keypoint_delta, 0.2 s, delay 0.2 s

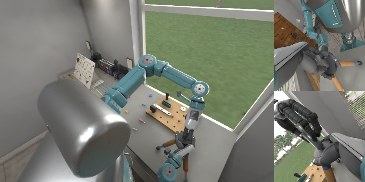R 208 630 369, 9 9 99, 100 3 -9, 36, tips 16 20 124, 24 75 125, 7 68 124. L 206 569 340, 0 100 1, 35 -1 94, 33, tips 15 -23 124, 24 -71 125, 6 -71 125. Base. Camera 863, -4 65 76, 100 6 0

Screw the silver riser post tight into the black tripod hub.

R500500500516502499484500502t500516497i499489499m500494497 L500500501455500499543499495t500500500i500500500m500500500 B500500500
